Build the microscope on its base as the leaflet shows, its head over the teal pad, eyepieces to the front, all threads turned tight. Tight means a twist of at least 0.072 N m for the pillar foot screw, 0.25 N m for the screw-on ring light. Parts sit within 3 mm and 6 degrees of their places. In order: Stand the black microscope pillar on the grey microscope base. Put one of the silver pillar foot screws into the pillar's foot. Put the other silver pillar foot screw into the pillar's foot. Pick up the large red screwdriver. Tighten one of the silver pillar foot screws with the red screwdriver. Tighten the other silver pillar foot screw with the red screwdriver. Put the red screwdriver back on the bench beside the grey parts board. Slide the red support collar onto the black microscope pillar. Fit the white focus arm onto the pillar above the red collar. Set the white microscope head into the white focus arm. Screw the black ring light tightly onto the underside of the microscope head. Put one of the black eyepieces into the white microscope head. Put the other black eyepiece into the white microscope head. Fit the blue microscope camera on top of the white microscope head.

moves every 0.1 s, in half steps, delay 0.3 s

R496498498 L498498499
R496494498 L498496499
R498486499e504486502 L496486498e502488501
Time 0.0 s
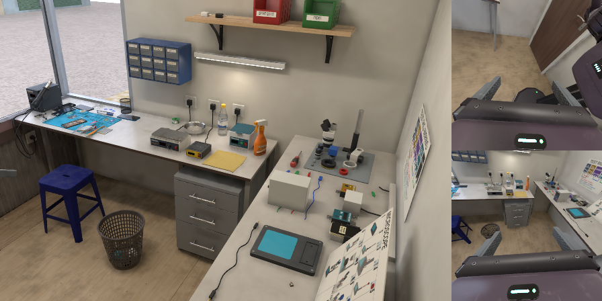C527 R344635471560542568580480443110e273640365 L251660539543557430431471434110e146635577

R497474501e502472501 L496474498e500474500
R496462500e502460501 L498464499e502462501
R496454498e504456502 L496456500e502458501
R498444499e508452502 L496446500e502452501
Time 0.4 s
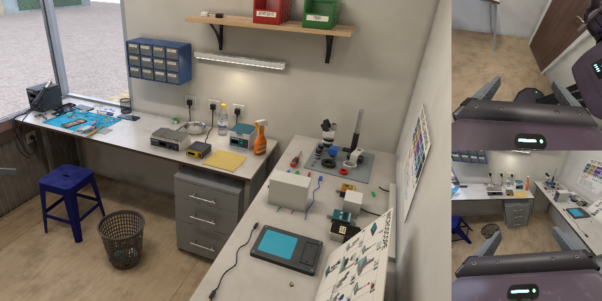C527 R344632471560542568580481443110e273637365 L251657539543557430431471434110e146632577

R498444499e510452503 L498444499e504450502
R496452498e506454501 L498452499e504456502
R496460498e504460502 L498462499e502464501
R496468500e502468501 L496468498e502470501
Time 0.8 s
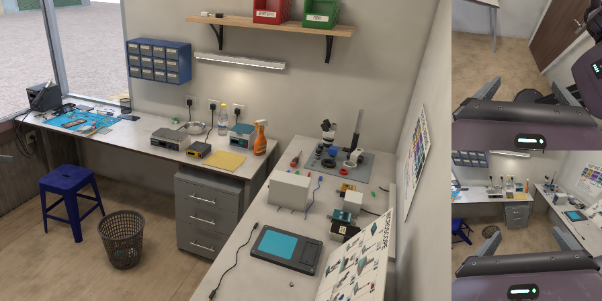C527 R344622471560542568580480443110e274630365 L251647539543557430431471434110e146625577

R497466501e502464501 L496464498e502464501
R498456499e502456501 L498458499e502458501
R496460498e502460501 L497462501e502462501
R496464498e504464502 L496464500e502464501
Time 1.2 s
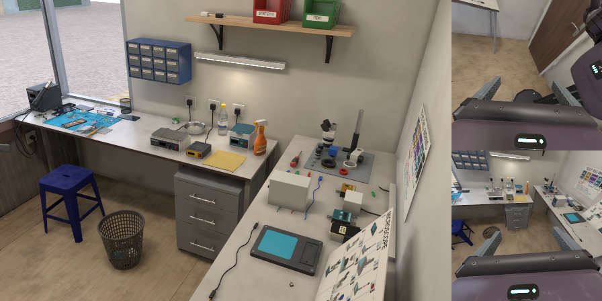C527 R344614471559543568580481443110e274621365 L251639539543557430431470434110e147616578

R496460500e502458501 L496460498e502460501
R496454500e502454501 L496456498e502456501
R496452498e504454502 L496454498e502454501
R498454499e504454502 L498454499e502456501
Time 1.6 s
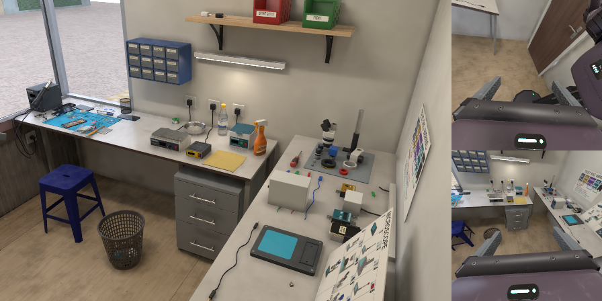C527 R344604471560542568580481443110e274610365 L251629539543557430431470434110e147605578

R498462499e504462502 L498462499e502462501
R496472498e500468500 L496472498e502468501
R496482500e496474498 L496482498e500476500
Re498486499 Le502490501
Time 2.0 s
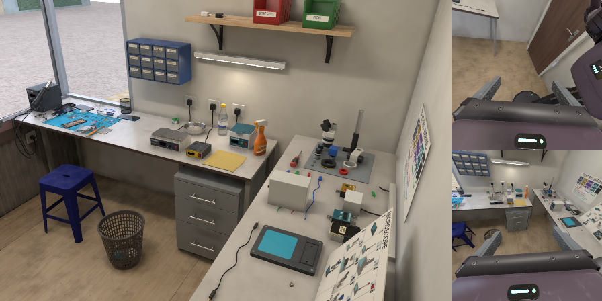C527 R344595471560542568580481443110e274601365 L251620539543557430431471434110e146596578

L496498500
hold
hold
hold
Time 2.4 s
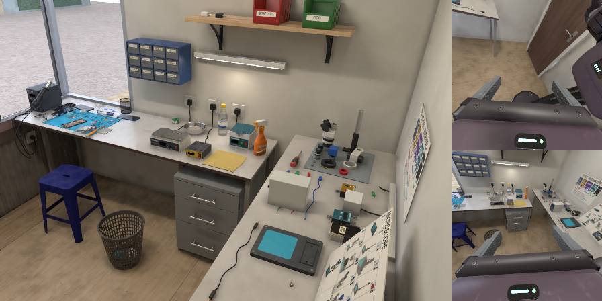C527 R344593471559542568580481443110e273598365 L251618539543557430431470434110e146593577

hold
B503499498
B508498495
B513497493
B517496491
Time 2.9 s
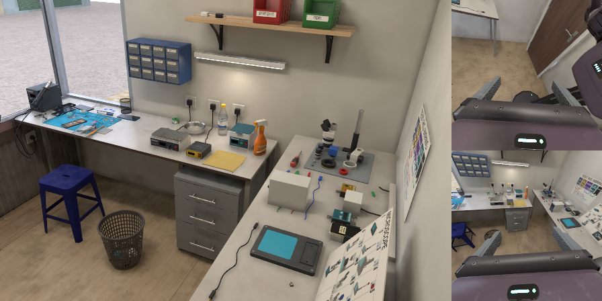C527 R344593471560542568580481443110e273598365 L251618539543557430431470434110e146593577

B521495488
B525494485
B528493483
B532492480
